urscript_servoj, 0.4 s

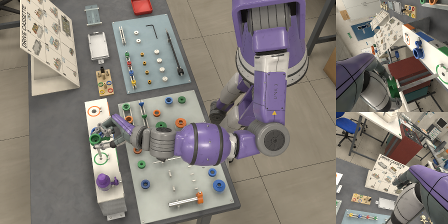R joints 120 24 -78 123 -100 102 -84, 355 3 480, 0 0 -100, 100 0 0, 96, tips 15 -12 123, 21 106 124, 4 106 125, -13 107 122. L joints -7 43 24 102 93 -38 -125, 455 440 238, 87 32 -37, -34 94 0, 15, tips 16 -26 124, 16 -68 125, 6 -45 62, -11 -43 56. Torso joints 532. Base. Camera 191 944 1141, 6 -57 -82, -99 -11 0
servoj([2.0887, 0.4262, -1.3584, 2.1489, -1.7429, 1.7875, -1.4665]) # right
rq_move(0) # right
set_thumb([0.015, -0.012, 0.123]) # right
set_index([0.021, 0.106, 0.124]) # right
set_middle([0.004, 0.106, 0.125]) # right
set_ring([-0.013, 0.107, 0.122]) # right
servoj([-0.1284, 0.7444, 0.4219, 1.7809, 1.6164, -0.6636, -2.1845]) # left
rq_move(214) # left
set_thumb([0.016, -0.026, 0.124]) # left
set_index([0.016, -0.068, 0.125]) # left
set_middle([0.006, -0.045, 0.062]) # left
set_ring([-0.011, -0.043, 0.056]) # left
set_torso([0.532])
set_base([0.000, 0.000, 0.0000])

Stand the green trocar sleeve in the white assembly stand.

servoj([-0.1133, 0.7271, 0.4124, 1.7462, 1.6367, -0.6694, -2.2353]) # left
rq_move(254) # left
set_thumb([0.018, -0.046, 0.118]) # left
set_index([0.018, -0.048, 0.119]) # left
set_middle([0.006, -0.044, 0.063]) # left
